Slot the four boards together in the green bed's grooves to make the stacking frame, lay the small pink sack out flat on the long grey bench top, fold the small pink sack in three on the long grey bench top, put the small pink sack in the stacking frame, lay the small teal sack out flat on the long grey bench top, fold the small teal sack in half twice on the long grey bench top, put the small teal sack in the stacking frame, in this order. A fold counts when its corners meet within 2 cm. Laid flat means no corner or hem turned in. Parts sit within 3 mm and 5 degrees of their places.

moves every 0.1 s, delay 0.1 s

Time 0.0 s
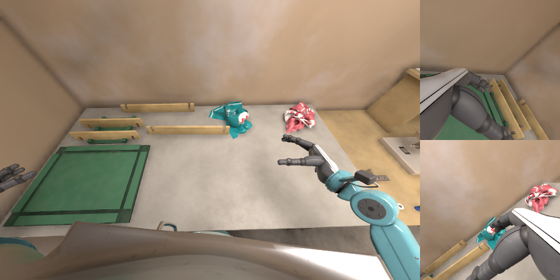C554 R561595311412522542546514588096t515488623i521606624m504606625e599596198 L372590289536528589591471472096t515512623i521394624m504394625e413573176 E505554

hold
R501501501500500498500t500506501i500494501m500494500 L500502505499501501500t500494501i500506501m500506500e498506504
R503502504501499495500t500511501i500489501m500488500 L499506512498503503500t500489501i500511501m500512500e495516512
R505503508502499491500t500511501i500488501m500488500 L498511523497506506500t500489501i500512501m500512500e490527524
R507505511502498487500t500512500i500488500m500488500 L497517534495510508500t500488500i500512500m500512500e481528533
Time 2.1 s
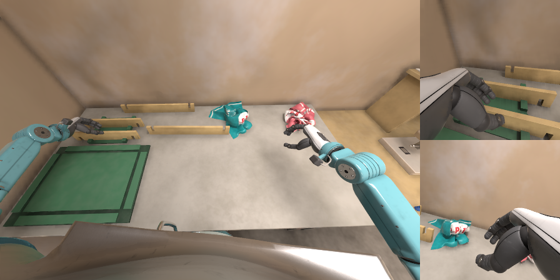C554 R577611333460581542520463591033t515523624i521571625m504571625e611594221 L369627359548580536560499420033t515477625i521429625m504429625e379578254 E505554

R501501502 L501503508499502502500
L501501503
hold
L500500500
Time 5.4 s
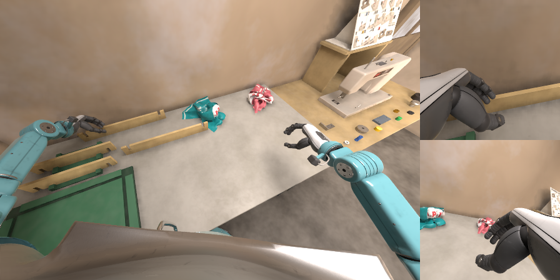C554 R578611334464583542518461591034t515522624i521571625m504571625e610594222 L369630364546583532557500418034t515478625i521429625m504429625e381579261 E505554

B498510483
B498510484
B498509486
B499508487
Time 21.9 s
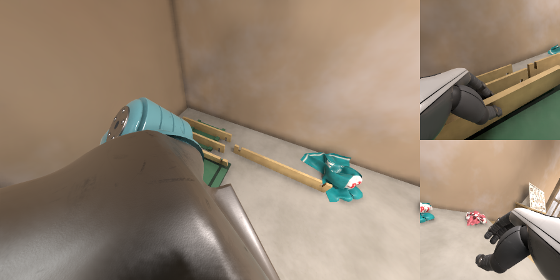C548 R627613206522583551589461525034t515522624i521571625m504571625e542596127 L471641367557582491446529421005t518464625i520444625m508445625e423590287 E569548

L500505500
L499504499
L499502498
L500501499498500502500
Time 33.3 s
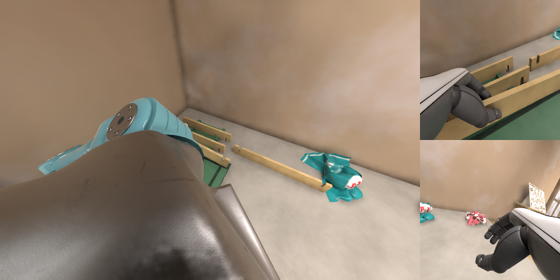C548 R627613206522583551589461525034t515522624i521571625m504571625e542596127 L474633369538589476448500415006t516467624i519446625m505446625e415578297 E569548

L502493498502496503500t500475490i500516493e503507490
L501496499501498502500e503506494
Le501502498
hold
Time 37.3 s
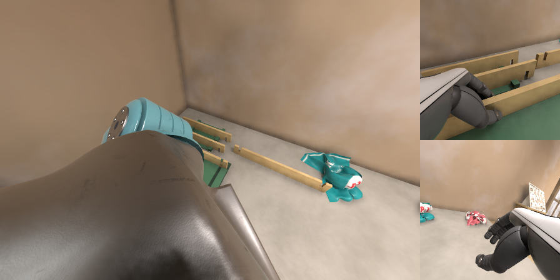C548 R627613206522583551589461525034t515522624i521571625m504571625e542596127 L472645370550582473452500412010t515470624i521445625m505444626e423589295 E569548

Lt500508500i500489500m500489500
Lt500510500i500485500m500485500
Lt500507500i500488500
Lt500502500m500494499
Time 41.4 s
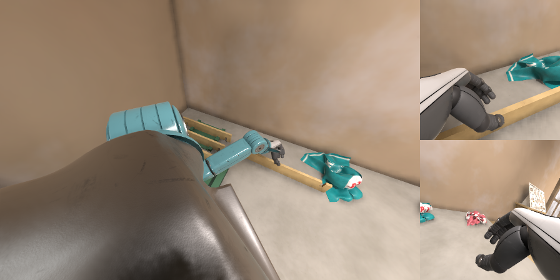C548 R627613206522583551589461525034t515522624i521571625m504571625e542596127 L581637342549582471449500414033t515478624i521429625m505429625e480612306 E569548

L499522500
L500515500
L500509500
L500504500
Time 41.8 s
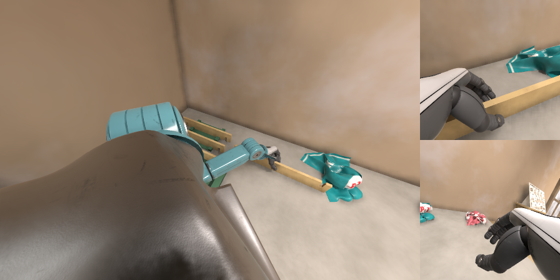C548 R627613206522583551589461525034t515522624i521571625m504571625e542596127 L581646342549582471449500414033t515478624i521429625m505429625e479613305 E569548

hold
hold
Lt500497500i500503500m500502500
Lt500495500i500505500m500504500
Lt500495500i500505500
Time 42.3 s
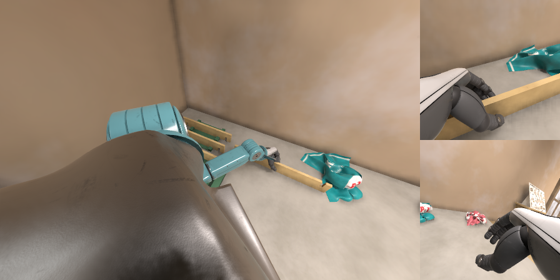C548 R627613206522583551589461525034t515522624i521571625m504571625e542596127 L581647342549582471449500414031t515476624i521430625m505430625e479613305 E569548

Lt500495500i500505500m500504500
Lt500496500i500505500m500504500
Lt500496500i500505500m500504500
Lt500496500i500505500m500504500
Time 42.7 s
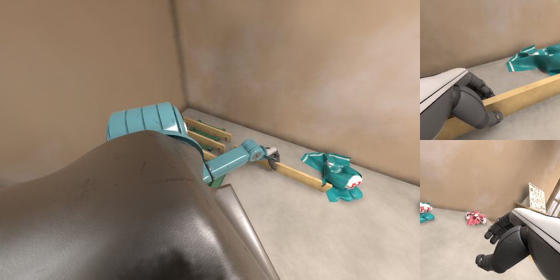C548 R627613206522583551589461525034t515522624i521571625m504571625e542596127 L581647342549582471449500414020t515471624i521436625m505435625e479613305 E569548

Lt500496500i500505500m500504500
Lt500496500i500505500m500504500
Lt500495500i500506500m500504500
Lt500499500i500506500m500504500
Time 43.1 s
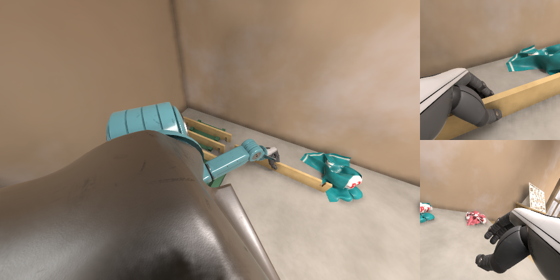C548 R627613206522583551589461525034t515522624i521571625m504571625e542596127 L581647342549582471449500414011t515467625i521442626m505440625e479613305 E569548

Lt500500499i500501499m500504500
Lt500500499i500500499m499504500
Lm499504500
Lt500498500i500501500m500499500
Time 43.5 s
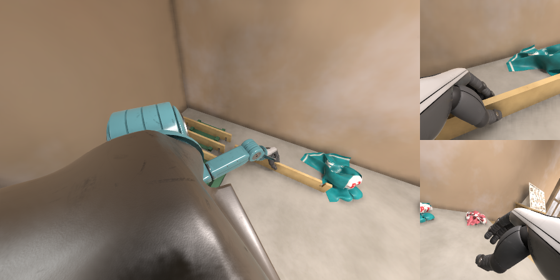C548 R627613206522583551589461525034t515522624i521571625m504571625e542596127 L581647342549582471449500414010t515469624i521443625m504444625e479613305 E569548

Lt501488497i500507498m500502499
Lt502479493i499513495m501505497
Lt503473489i499517492m501509495
Lt503475490
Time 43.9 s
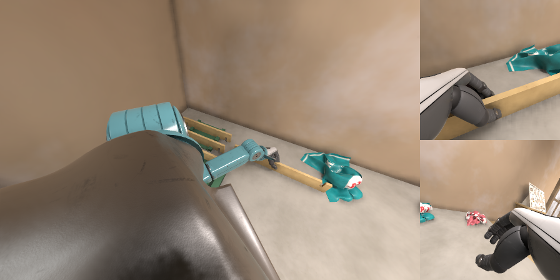C548 R627613206522583551589461525034t515522624i521571625m504571625e542596127 L581647342549582471449500414007t515466624i521444625m504444625e479613305 E569548

Li498517493m500509496
hold
hold
L500494500
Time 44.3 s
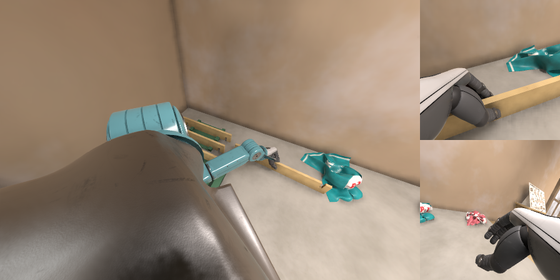C548 R627613206522583551589461525034t515522624i521571625m504571625e542596127 L581647342549582471449500414006t514466624i518445625m504444625e479613305 E569548

L500487500
L500475500
L500466500
L500463500t502475490i503518492m501507496
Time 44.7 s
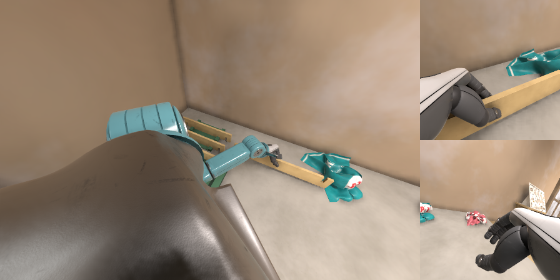C548 R627613206522583551589461525034t515522624i521571625m504571625e542596127 L581642342549582471449500414006t515466624i517444625m504445625e479613305 E569548

L500465500
L500469500
L500475500i494514494
L500483500i492511495m500511495
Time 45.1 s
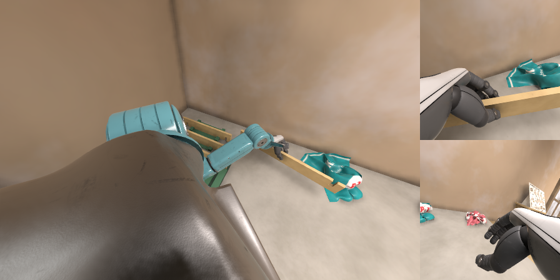C548 R627613206522583551589461525034t515522624i521571625m504571625e542596127 L581626342549582471449500414005t512466624i528449624m505442626e481612308 E569548

L500489500t507475490m500513494
Lt509475490i497514493
hold
Li500516492m501509495
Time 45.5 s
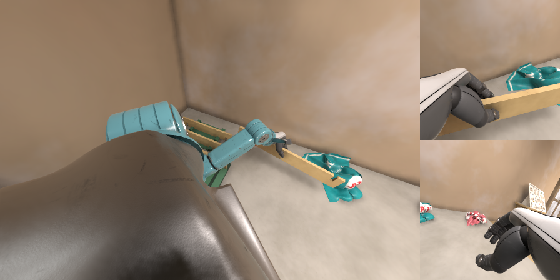C548 R627613206522583551589461525034t515522624i521571625m504571625e542596127 L581622342549582471449500414006t512466624i520445625m504444625e483611309 E569548

hold
B500499500
B498491500
L500499500 B494476500
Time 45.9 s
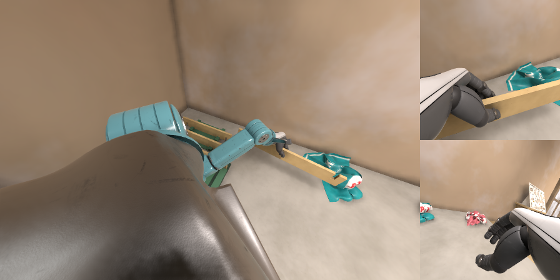C548 R627613206522583551589461525034t515522624i521571625m504571625e542596127 L581623342549582471449500414006t513466624i522446625m504444625e483611309 E569548

B491461500
B489453499
Lt508474490m500509496 B489454499
B491464500
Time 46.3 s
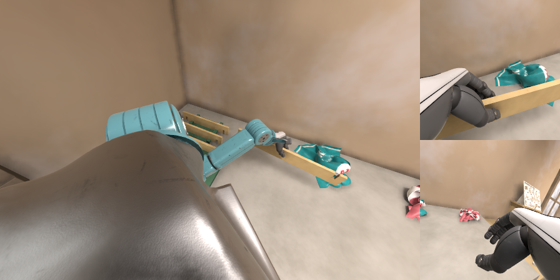C548 R627614206522583551589461524034t515522624i521571625m504571625e541596131 L581622343549582471449500414006t513466624i522446625m504444625e482611313 E569548

B495479500
hold
hold
hold
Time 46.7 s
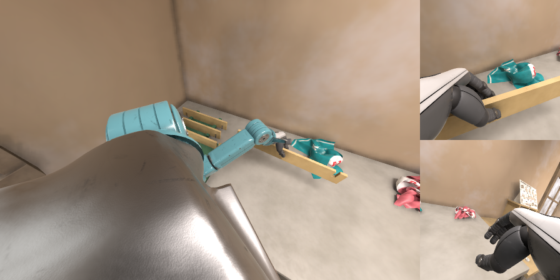C548 R627613206522583552589461525034t515522624i521571625m504571625e542596127 L581622342549582471449500414006t514466624i522445625m504445625e483611309 E569548

hold
hold
hold
hold
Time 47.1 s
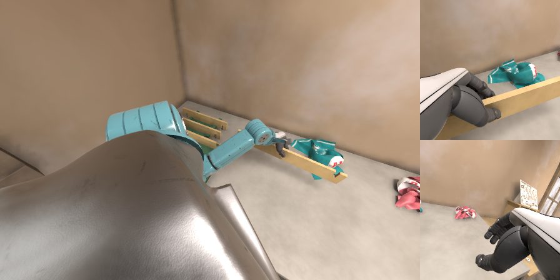C548 R627613206522583551589461525034t515522624i521571625m504571625e542596127 L581622342549582471449500414006t514466624i522445625m504445625e483611309 E569548

L492499504
L483499509
L470499516501500501500
L460500521501500502500
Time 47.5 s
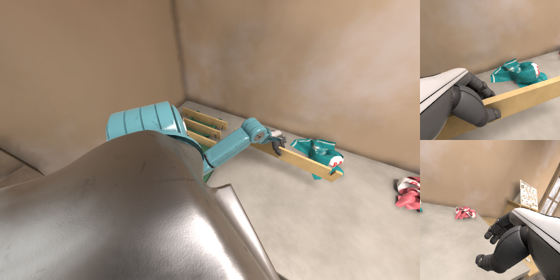C548 R627613206522583551589461525034t515522624i521571625m504571625e542596127 L576622345549582471449500414006t514466624i522445625m504445625e480611310 E569548

L454500523501500502500t508474490i497517493
L453500524
L454500524501500502500
L454499524
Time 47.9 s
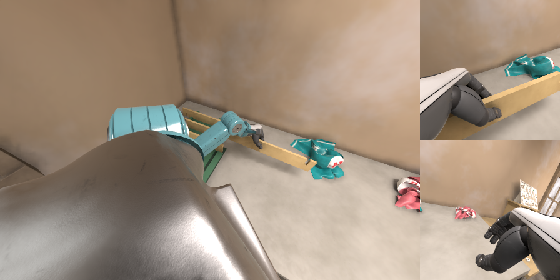C548 R627613206522583551589461525034t515522624i521571625m504571625e542596127 L557623355547584472449500414005t517465624i516444625m504446624e464608313 E569548

L453499523501500502500t502476489m501505497
L452499520501500502500t498477490i504519492m501503499
L450500516501500502500
L449500513501500502500t495478491i503520491
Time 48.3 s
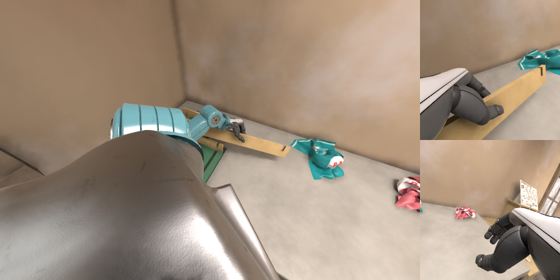C548 R627613206522583551589461525034t515522624i521571625m504571625e542596127 L537622364545586474449500414003t522464624i520443626m504448623e449603314 E569548

L449500508501500502500
L448500503501500502500t496476490m500509495
L448500498
L448500494501500502500t504474489i492513493m500512493
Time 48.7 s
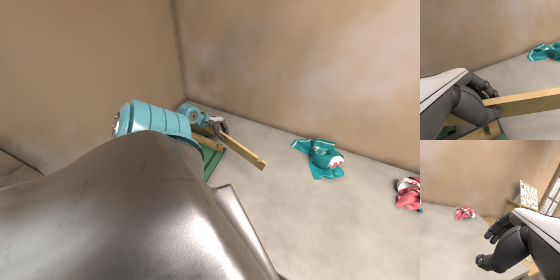C548 R627613206522583551589461525034t515522624i521571625m504571625e542596127 L518622367543587475449500414006t515467624i528449624m504442626e435597308 E569548

L449500490
L450500487500500502500
L451500483500500502500t507474490i495514494
L451500480501500502500
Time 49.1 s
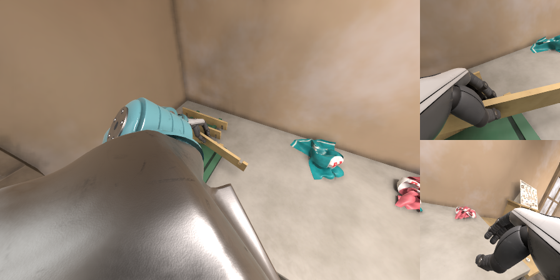C548 R627613206522583551589461525034t515522624i521571625m504571625e542596127 L493622362540588476449500414006t514467624i524447625m503444625e423590295 E569548

L452500477
L454500476500500501500e492486459
L454500475500500502500m501508497
L454500475
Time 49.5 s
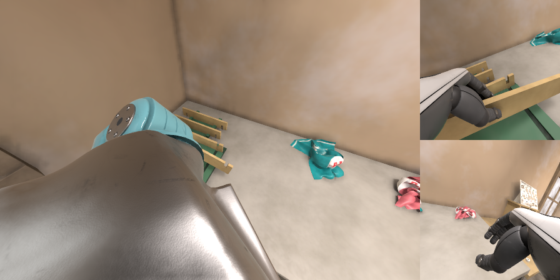C548 R627613206522583551589461525034t515522624i521571625m504571625e542596127 L473622353539589478450500414006t516467624i520445625m504446624e418583278 E569548

L454500474500500501500e493475467
L455500474501500501500e490466471
L455500474501500502500e489460474
L456500475e496472477
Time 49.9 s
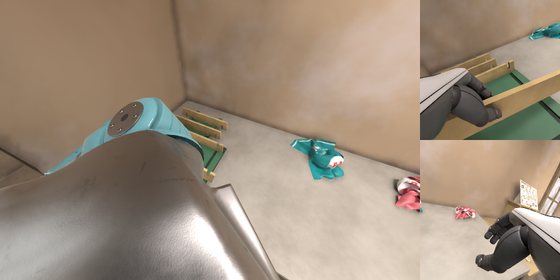C548 R627613206522583551589461525034t515522624i521571625m504571625e542596127 L453622342537591479450501414006t516466624i520445626m504446624e415572264 E569548

L461504479500500501500
L470508483500500501500t503474489i500517492m501506496
L483514490e501498496
L493517496e499500502
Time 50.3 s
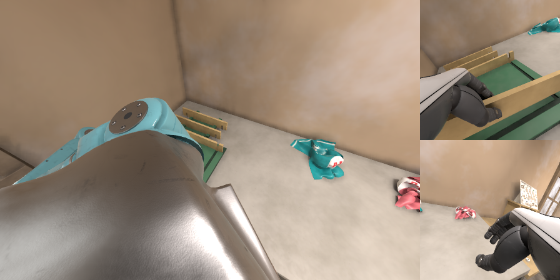C548 R627613206522583551589461525034t515522624i521571625m504571625e542596127 L438625334536591480450500413006t516466624i520445625m505446624e415566256 E569548

L499514500e498500504
L500508500e499500502
hold
L500501500
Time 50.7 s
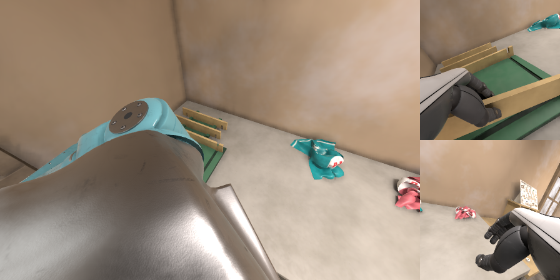C548 R627613206522583551589461525034t515522624i521571625m504571625e542596127 L437630333535591479450500413006t515466624i521445625m505445624e415566257 E569548

hold
hold
L500499500
hold
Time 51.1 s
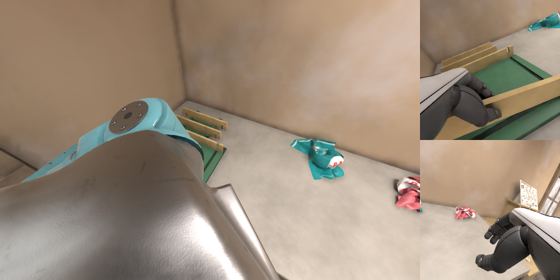C548 R627613206522583551589461525034t515522624i521571625m504571625e542596127 L437630333535591479450500413006t515466624i521445625m505445624e415566257 E569548

hold
L500501500502501498500
L500503500504501497500e501502500
L500505499504501497500
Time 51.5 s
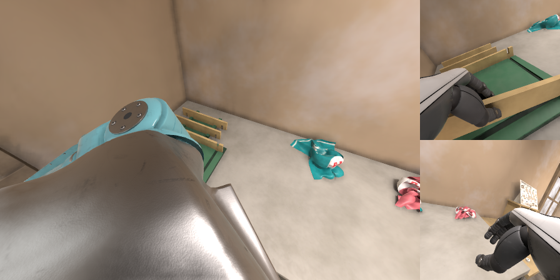C548 R627613206522583551589461525034t515522624i521571625m504571625e542596127 L437631333537591481449502414006t515466624i521445625m505445624e415566257 E569548

L499505499503501497500e500501501
L500505500e498499503
L500505501e497497504
L500503500500498500500e499498501
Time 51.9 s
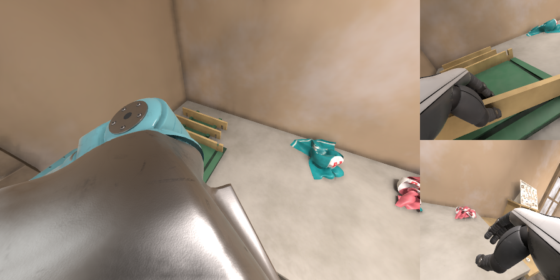C548 R627613206522583551589461525034t515522624i521571625m504571625e542596127 L438633333540590484449507415006t515466624i521445625m505445624e415566257 E569548

L500501501500496500500
L500500500500496500500
Lt503475490m500507497
hold
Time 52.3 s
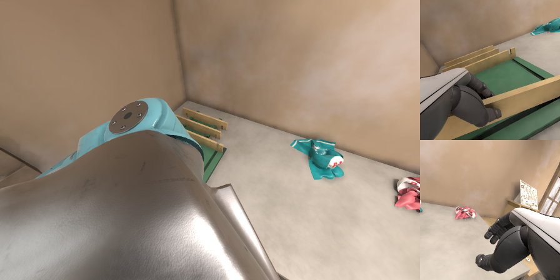C548 R627614206522583551589461525034t515522624i521571625m504571625e542596127 L438634333540590485452507412006t515466624i521445625m505445624e415566256 E569548

hold
L499502501499500499500
L499505501498500498500e497500506
L498509502498500496500e495500511
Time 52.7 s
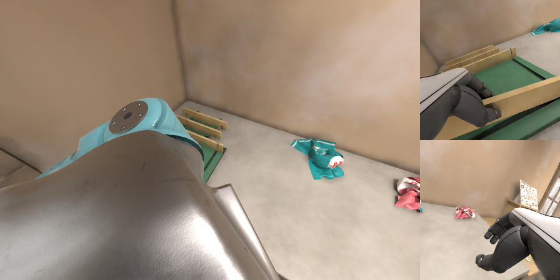C548 R627614206522583551589461525034t515522624i521571625m504571625e542596127 L437634334541590485453507412006t515466624i521445625m505444625e415567257 E569548

L496512502497500495500e495501513
L496512502497500495500e496503514
L497511502498500495500e497503512
L498509501498500496500
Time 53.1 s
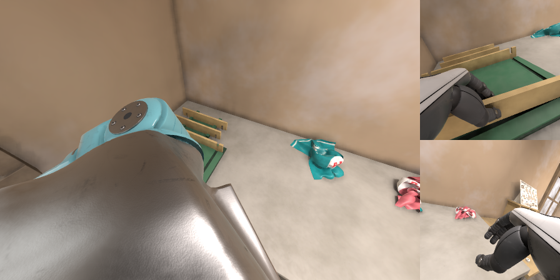C548 R627613206522583551589461525034t515522624i521571625m504571625e542596127 L436639334547587482453507412006t515466624i521445625m505444625e413567262 E569548

L498508501498500497500
L498507501498500497500
L498507501e503510505
L499506501499500498500e504510503
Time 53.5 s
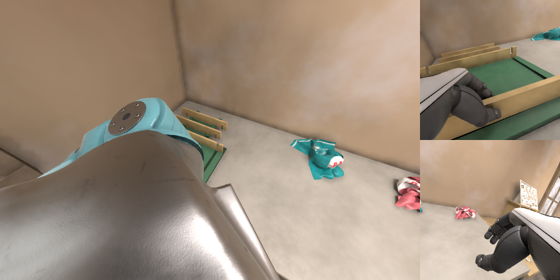C548 R627613206522583551589461525034t515522624i521571625m504571625e542596127 L436642335552583479453507412006t515466624i521445625m505444625e413570266 E569548

L498507500499500499500
L499508500499500499500
L499508500
hold
